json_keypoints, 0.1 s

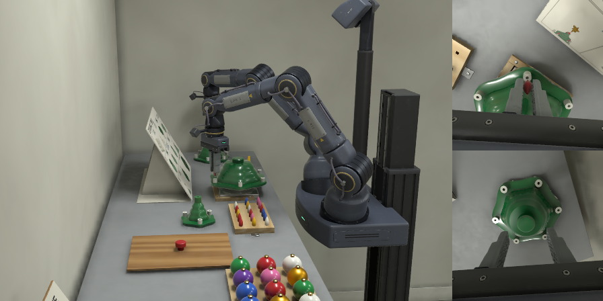R 459 -551 983, 0 0 -100, -34 -94 0, 54. L 479 -34 959, 0 0 -100, 50 -86 0, 12. Base. Camera 605 1850 1524, -8 -96 -26, -100 9 0
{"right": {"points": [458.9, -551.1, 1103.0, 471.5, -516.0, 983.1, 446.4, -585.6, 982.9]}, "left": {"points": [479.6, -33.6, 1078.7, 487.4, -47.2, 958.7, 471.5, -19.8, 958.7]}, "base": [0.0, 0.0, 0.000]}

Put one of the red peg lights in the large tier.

{"right": {"points": [459.1, -551.3, 1102.8, 471.6, -516.2, 982.9, 446.6, -585.8, 982.7]}, "left": {"points": [480.3, -32.9, 1073.0, 487.1, -44.6, 953.0, 473.5, -21.1, 953.0]}}
